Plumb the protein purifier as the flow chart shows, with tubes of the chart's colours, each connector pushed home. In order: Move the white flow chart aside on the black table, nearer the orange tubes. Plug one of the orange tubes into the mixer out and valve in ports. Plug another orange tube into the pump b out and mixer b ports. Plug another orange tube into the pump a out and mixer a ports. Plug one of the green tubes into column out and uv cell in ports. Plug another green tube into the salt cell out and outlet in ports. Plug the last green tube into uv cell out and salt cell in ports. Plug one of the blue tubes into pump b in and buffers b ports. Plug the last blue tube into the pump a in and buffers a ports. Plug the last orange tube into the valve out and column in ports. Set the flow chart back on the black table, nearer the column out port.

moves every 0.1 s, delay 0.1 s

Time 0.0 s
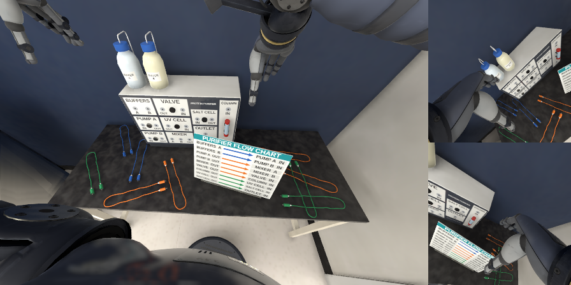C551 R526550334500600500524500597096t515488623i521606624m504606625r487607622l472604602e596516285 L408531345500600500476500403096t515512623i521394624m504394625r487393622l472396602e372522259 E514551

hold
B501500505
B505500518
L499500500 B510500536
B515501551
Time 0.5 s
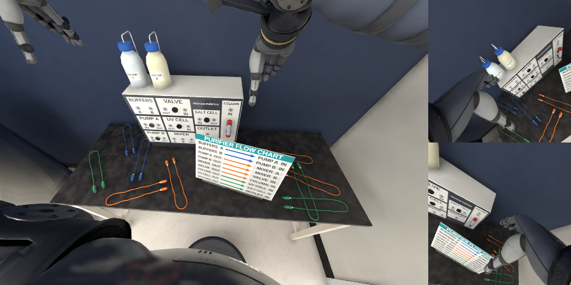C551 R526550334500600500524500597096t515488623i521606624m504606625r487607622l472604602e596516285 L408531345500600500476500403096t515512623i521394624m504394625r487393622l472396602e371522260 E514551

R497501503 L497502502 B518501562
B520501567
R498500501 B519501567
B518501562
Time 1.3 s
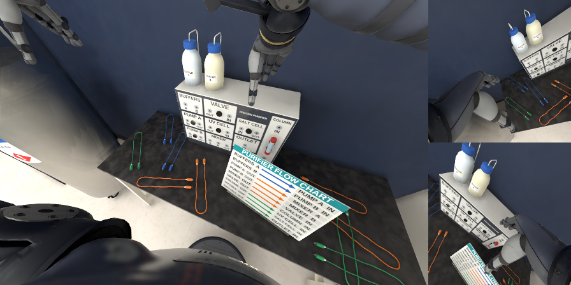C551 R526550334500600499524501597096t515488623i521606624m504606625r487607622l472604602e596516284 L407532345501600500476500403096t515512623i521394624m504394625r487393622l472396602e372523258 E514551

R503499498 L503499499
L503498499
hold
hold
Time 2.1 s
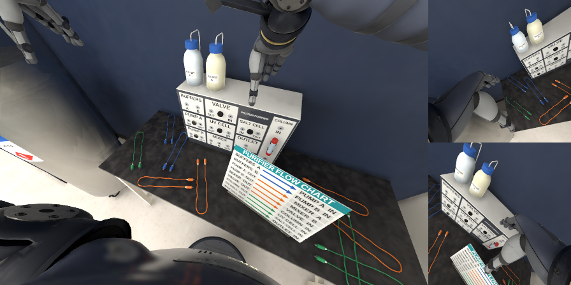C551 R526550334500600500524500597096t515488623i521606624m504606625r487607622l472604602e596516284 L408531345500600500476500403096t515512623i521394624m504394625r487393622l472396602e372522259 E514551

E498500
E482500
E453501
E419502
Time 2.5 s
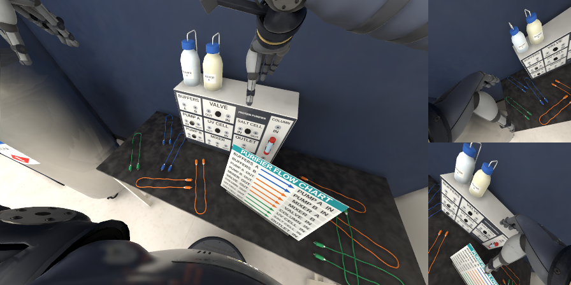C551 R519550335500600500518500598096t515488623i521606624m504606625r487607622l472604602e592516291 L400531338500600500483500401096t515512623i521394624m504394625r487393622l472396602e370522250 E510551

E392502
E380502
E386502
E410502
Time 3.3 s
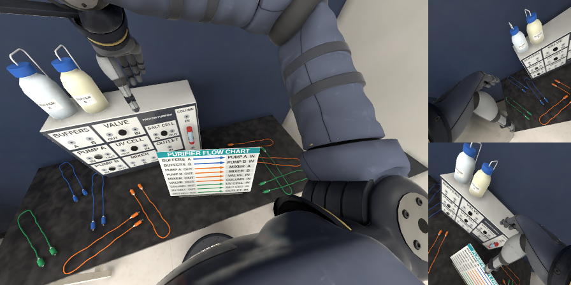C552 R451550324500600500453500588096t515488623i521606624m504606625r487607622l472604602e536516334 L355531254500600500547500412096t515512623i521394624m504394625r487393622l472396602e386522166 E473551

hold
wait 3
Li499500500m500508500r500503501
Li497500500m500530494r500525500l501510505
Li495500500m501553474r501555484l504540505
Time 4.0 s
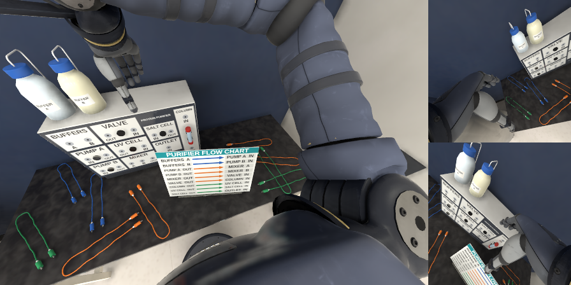C552 R451550324500600500453500588096t515488623i521606624m504606625r487607622l472604602e536516334 L355531253500600500547500412096t515512623i520394624m504406625r487401623l472398603e386522165 E472551

Li495500500m502551453r502559458l507562483
Lm502529457r502537446l506551456
Lm501509476r501512463l503524456
Lm500501492l500502474
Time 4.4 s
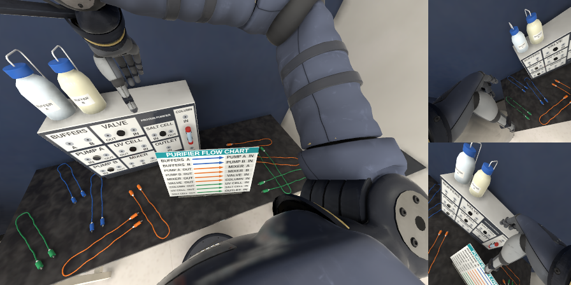C552 R451549324500600500453500588096t515488623i521606624m504606625r487607622l472604602e536516334 L355531253500600500547500412072t515512623i515395624m506456576r489460570l479462569e386522165 E472551

Lr501500496l500500494
Lm500500499l501500498
Ll501500498
hold
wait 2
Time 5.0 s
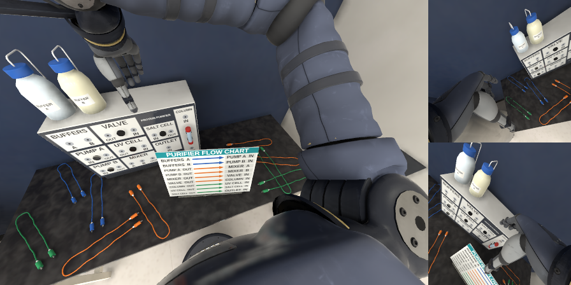C552 R451550324500600500453500588096t515488623i521606624m504606625r487607622l472604602e536516334 L355531253500600500547500412072t515512623i515395624m506456574r491460566l479461560e386522165 E472551

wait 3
R508507503498503501500t500502501i500498501m500498500r500498500l500498501 L504508503501499496500t500498501i500506502
R517515506496506502500t500510501i500490501m500489500r500489500l500492504 L508519506503498492500t500490501i500516500
R528526510494508503500t500511501i500489501m500488500r500488500l500492504 L514532511504498490500t500488501i500516498
R536536514492510504500t500513500i500488500m500488500r500489500 L521541516504497488500t500487501i500511494
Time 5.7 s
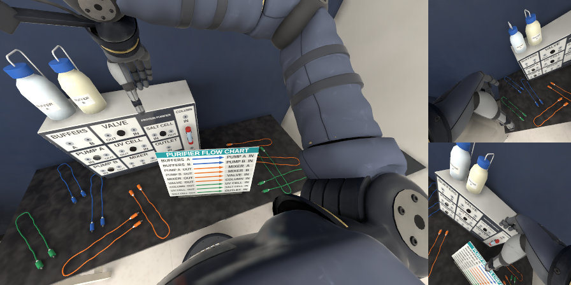C552 R457556326497600495460504592085t515497624i521596626m504597625r488597622l472598606e543521337 L359539256510599504549499413057t515505624i515410624m506456574r491460566l479461560e383529165 E472551

R542544517491512505500t500512500i500489500m500488500r500488500l501494503 L526548522504496486500i501512483e488537503
R545548518491512505500t500513500i500489500m500488500r500488500l501487503 L530551527503496484500i501511486e493523503
R547550517491512504500t500513500i500488500m500488500r500488500 L533550530501494483500t500499497i501510490e492517508
R547550516491512504500t500505500i500495500m500495500r500495500 L534547532499492483500t500495493i500503497e486526518
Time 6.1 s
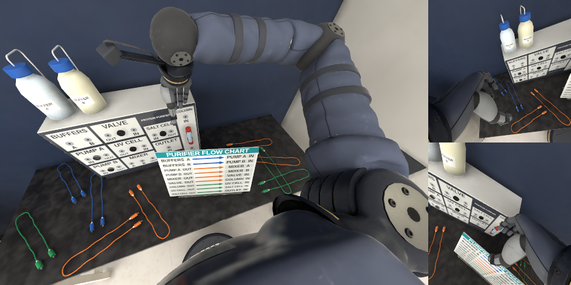C552 R475576333488598483476514596056t515512624i521582626m504583625r488583622l473585609e564536341 L372560267532594509554490416041t515496625i516424608m506456574r491460566l479461560e379541167 E472551

R545550515492511504500t500503500i500495500m500495500r500495500l500496500 L533544533497491483500t500490485i500504499e478551534
R541551513492510504500t500498500i500499500m500499500l500496500 L532541533495489484500t500489484e480562544
R531549507494509503500t501514498i500492499m500496499r500497500 L534539533493487484500t500490488i500502500e486558550
R521544500496507502500t500502500i500498500m500498500 L536538533491485485500t500497500i501503500
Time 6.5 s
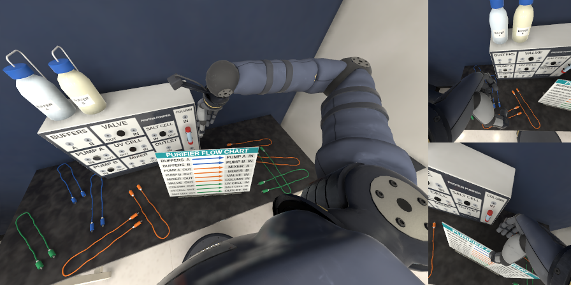C552 R492597338479594474490524597047t515516624i521577625m504578625r488578622l473580609e586549335 L387577281552585510562471427026t516483608i517428607m506456574r491460566l479461560e371564185 E472551

R511534496497503501500t501516498i500491499m500494499e512512494 L534535529491485487500t500488499i502513495m500500498r500500498l500499498
R504523495t499496500i500502500m500500501 L530530523492486489500t501496498i500502499m500501500r499500500l500499500
R501512496t499495500m500501500 L521523514493488491500t502486493i502510496m500500498r499500498l500499499
Rt499492501 L513515508494490493500t501503499i499493503m500500501r500500501l500500501
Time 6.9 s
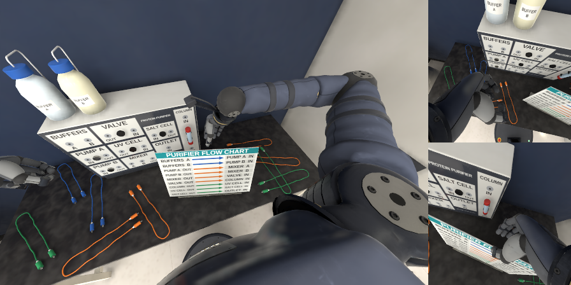C552 R495609336477593472492527596040t515520624i521575625m504576625r488578622l473580609e589554333 L400591292564576512568452445013t517474606i518435605m506457573r490460565l479461559e370576199 E472551

L506507504
L502502501499498499500
R500500500 Lm500500501
hold
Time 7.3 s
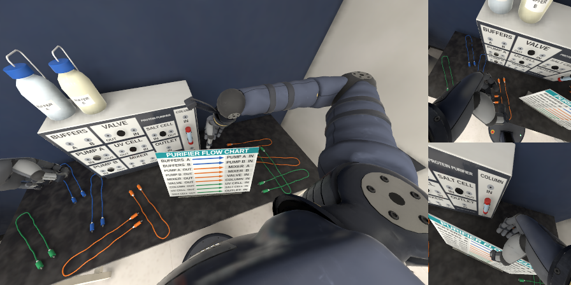C552 R495608336477593472492526596045t515517624i521576625m504577625r488578622l473580609e589554334 L402592293566574513569448450021t517478607i517429608m506457574r490460566l479461560e371577202 E472551

Rt500505500i500497500m500496500r500496500l500497500
R500503499t500506500i500496500r500495500l500496500
R500508497i500496500m500495500r500495500l500496500
R501514495t500504500i500496500m500495500r500495500l500496500
R501518495500501500500t500504500i500496500m500496500r500495500l500496500
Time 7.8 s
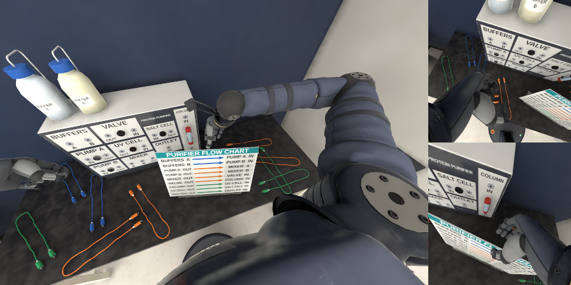C552 R495611336478593472492526596035t515522624i521572625m504572625r488572622l473575609e589555334 L402592293566574513569448450021t517479607i517429608m506457574r490460566l479461560e371577202 E472551

R501520494i500496500m500496500r500495500l500496500
R501521494t500504500i500496500m500496500r500495500l500495500
R500519494t500504500i500496500m500496500r500495500l500495500
R500516495t500504500i500496500m500496500r500495500l500495500
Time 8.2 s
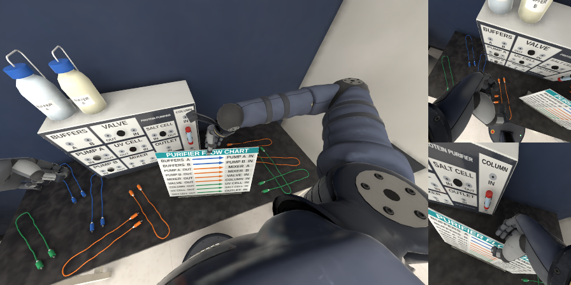C552 R495619333477593473493526596025t515527624i521567625m504567625r488566622l473570609e588559334 L402592293566574513569448450021t517479607i517429608m506457574r490460566l479461560e371577202 E472551

R500512496t500504500i500496500m500495500r500494500l500495500
R500507498t500504500i500496500m500496500r500494500l500495500
R501504499t500504500i500496500m500495500r500494500l500495500
Rt500504500i500496500m500495500r500494500l500495500
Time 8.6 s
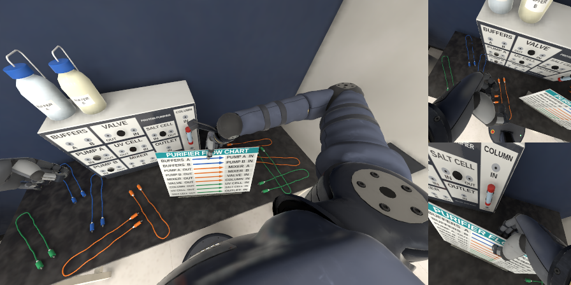C552 R495624332477593473493526596015t515532624i521562625m504561625r488559622l472563609e588561334 L402592293566574513569448450021t517479607i517429608m506457574r490460566l479461560e371577202 E472551

Rt500504500i500496500m500495500r500494500l500495500
Rt500504500i500496500m500495500r500495500l500494500
Rt500505500i500496500m500495500r500499499l500494500
Rt500505500i500495500m500495500r500500499l500495500
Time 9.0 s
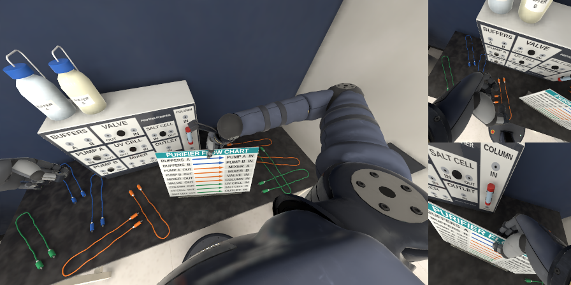C552 R495624332477593473493526596005t515536624i521557625m504555625r487554623l472557609e588561334 L402592293566574513569448450021t517479607i517429608m506457574r490460566l479461560e371577201 E472551

Rt500501500i500495500m500498500
Rt500500499i500495500m500500499
Rt501509497i500497498m500497498r500499499
Rt502518494i499494497m500495498r500498499l501499499
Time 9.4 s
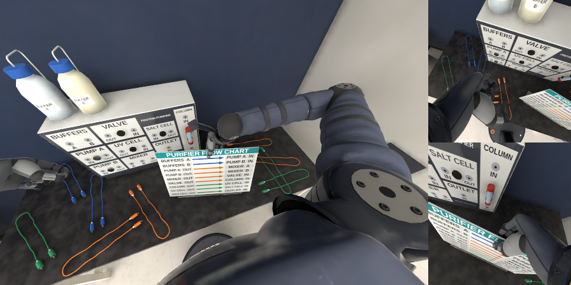C552 R495624332477593473493526596002t515537625i521553626m504554625r487554622l472553610e588561334 L402592293566574513569448450021t517479607i517429608m506457574r490460566l479461560e371577202 E472551

Rt502524491i499491495m500493497r501497499l501498499
Rt502522491
Rl500499500
Rt502520492m501492497
Rl501498500
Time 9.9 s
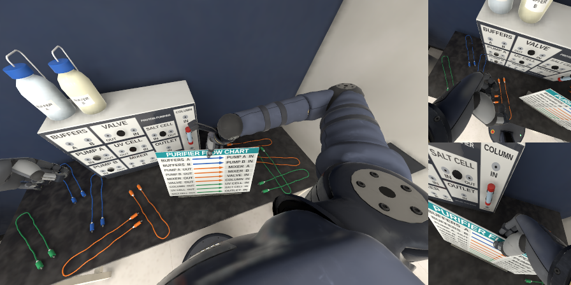C552 R495624332477593473493526596000t515540624i521554625m503554626r488554622l472553609e588561333 L402592293566574513569448450021t517479607i517429608m506457574r490460566l479461560e371577201 E472551

R499497499501500500500l501498499
R498494498503500500500
R497490497504500501500
R497486497506501501500e495494503
R497481497508501501500e494491504 Le499497499
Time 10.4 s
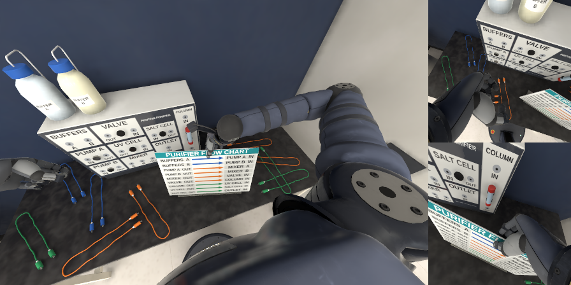C552 R495622331477594476492522597000t515540624i521554625m504553626r488553621l472552609e586560334 L402592293566574513569448450021t517479607i517429608m506457574r490460566l479461560e371577201 E472551

R496479497508500501500
R496475500507499500500
R497476504506498500500
R502484512504496501500i499487495m501493496
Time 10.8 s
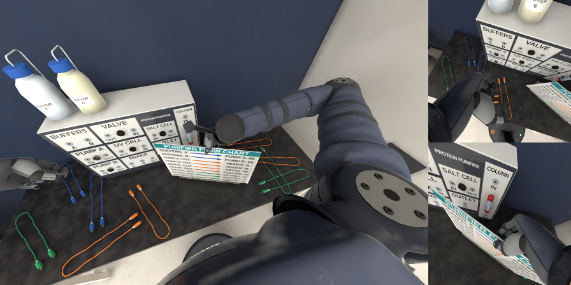C552 R493614331476596487492511599000t516540624i521555625m504553626r488551621l473551609e584557336 L402592293566574513569448450021t517479607i517429608m506457574r490460566l479461560e371576201 E472551

R508492519501494500500
R516495521500491500500
R522496519500490500500
R527497517500490500500
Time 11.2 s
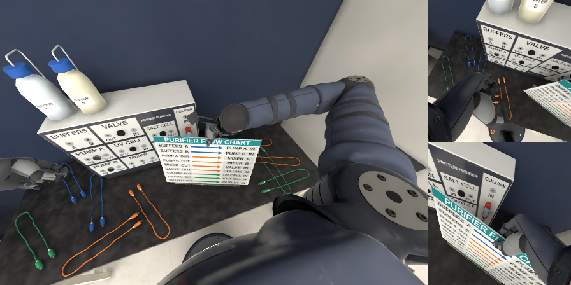C552 R497611339478597487481509598000t516541624i520555625m504553626r488552621l473551608e596555329 L402592293566574513569448450021t517479607i517429608m506457574r490460566l479461560e371576201 E472551

R529497515500489501500
R531497515500489501500
R533497514500490500500
R534497516500491500500
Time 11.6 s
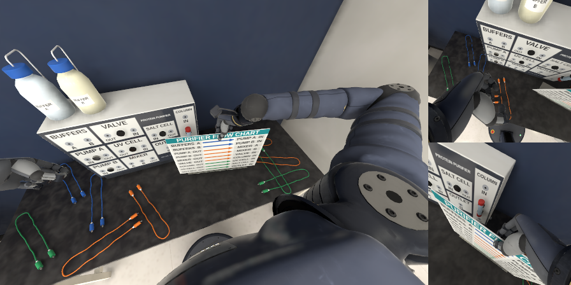C552 R510611346479596483466509594000t516540624i520555625m504553626r488551621l473551608e610554316 L402592293566574513569448450021t517479607i517429608m506457574r490460566l479461560e370576201 E472551

R534497519500492500500t500519492
R534497523501494500500
R533497526501495500500
R530497530
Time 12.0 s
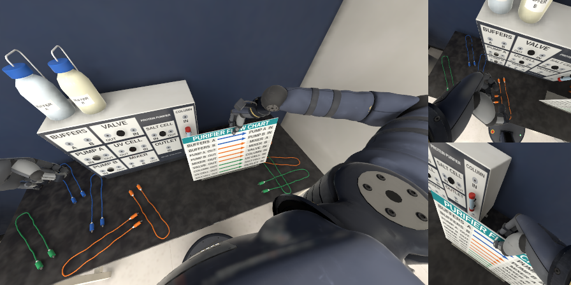C552 R524611355481596481456509590000t515541624i520555625m504553626r488552621l473551608e617554307 L402592293566574513569448450021t517479607i517429608m506457574r490460566l479461560e370576201 E472551

R526497533500500500500
R520497534500502500500
R515497534500504500500
R511497533500505499500
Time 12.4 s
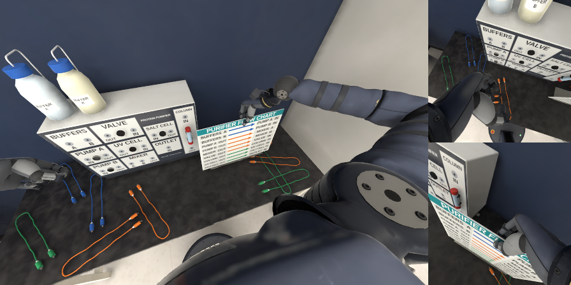C552 R535611369481596481457509590000t515540624i520555625m504553626r488552621l473551608e617554307 L402592293566574513569448450021t517479607i517429608m506457574r490460566l479461560e370576201 E472551

R508497532501505499500
R505497531501505500500
R504497531500505500500e488497516 Le500500500
R503497530500505500500
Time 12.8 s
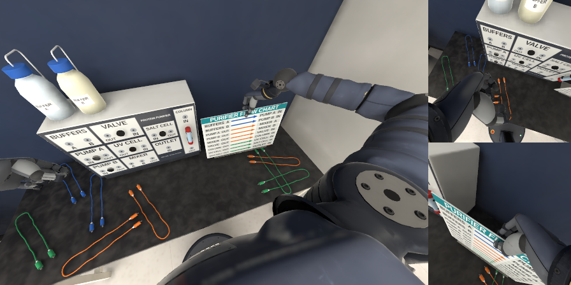C552 R538612384480596483463509593000t515540624i520555625m504553626r488552621l473551608e612554314 L402592293566574513569448450021t517479607i517429608m506457574r490460566l479461560e370576201 E472551

R502496530501505500500
R501499527501504500500
R501500526501504500500
R501502525500504500500
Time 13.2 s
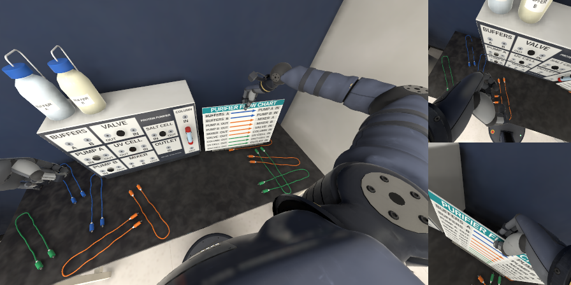C552 R538612397479596484469509595000t515540624i520555625m504553626r488552621l473551608e606554320 L402592293566574513569448450021t517479607i517429608m506457574r490460566l479461560e370576201 E472551

R501503523500504500500
R500504521
R500504520501503500500
R499505519501503500500
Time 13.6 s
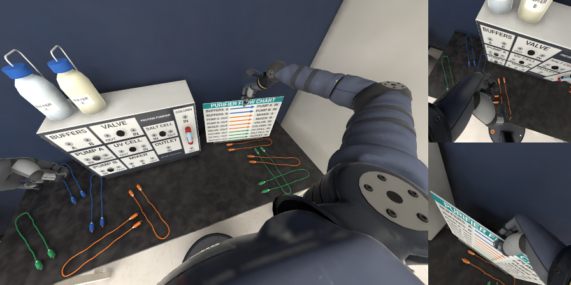C552 R539615407478596485474509596000t515540624i520555625m504553626r488552621l473551608e600555325 L402592293566574513569448450021t517479607i517429608m506457574r490460566l479461560e370576201 E472551

R500506517500503499500
R500507513t500518493
R500508511500501500500
R498506511498501500500
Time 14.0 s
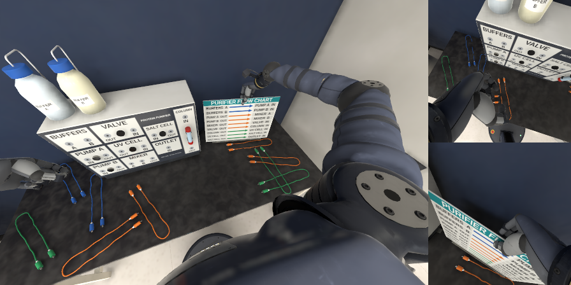C552 R538620414478596485477510597000t515540624i520555625m504553626r488552621l473551608e594558329 L402592293566574513569448450021t517479607i517429608m506457574r490460566l479461560e370576201 E472551

R498503512496501499500
R497504513494500498500
R496506514494500498500
R496506514494500498500
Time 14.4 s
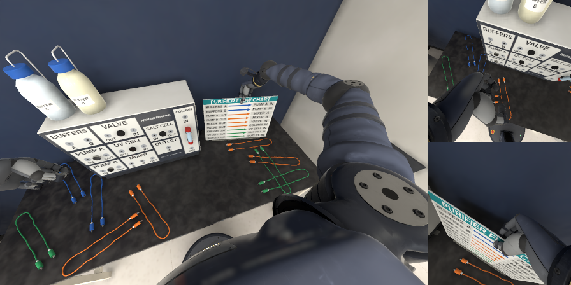C552 R537621421479596479478516596000t515540624i520555625m504553626r488552621l473551608e584559336 L402592293566574513569448450021t517479607i517429608m506457574r490460566l479461560e370576201 E472551

R495506511494500498500
R496505509495500498500
R496505507496499499500
R496505505497499499500
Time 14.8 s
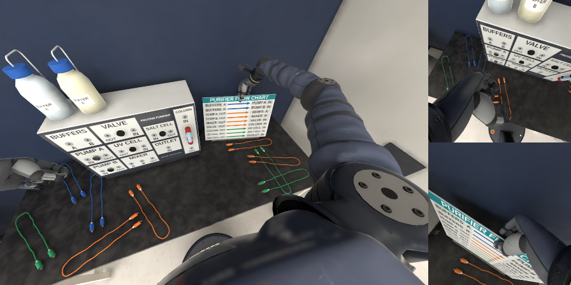C552 R536623426480594473479523595000t515540624i520555625m504553626r488552621l473551608e571561340 L402592293566574513569448450021t517479607i517429608m506457574r490460566l479461560e370576201 E472551

R496504503498500499500
R497503500498500499500
hold
hold
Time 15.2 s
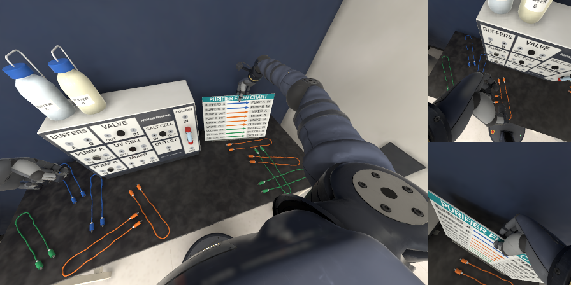C552 R536623427481593470478526594000t515540624i520555625m504553626r488552621l473551608e566562341 L402592293566574513569448450021t517479607i517429608m506457574r490460566l479461560e370576201 E472551

R499503498t500514495i500491497m500495498
Rt500505498i500497499m500498499
Rt500499500i500501500m500501500r500501500l500501500
Rt500498500i500502500m500502500r500502500l500502500
Rt500497500i500503500m500503500r500504500l500504500
